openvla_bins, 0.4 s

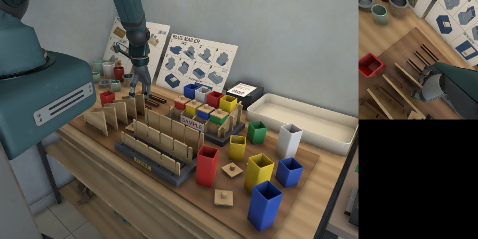R -172 -78 954, -39 92 1, 51 20 84, 15, tips 15 38 124, 23 68 101, 3 70 107. Base. Camera 498, 0 -86 -51

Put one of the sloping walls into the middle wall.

128 128 128 128 128 128 0 131 142 122 128 128 128 128 128 128 128 128 128
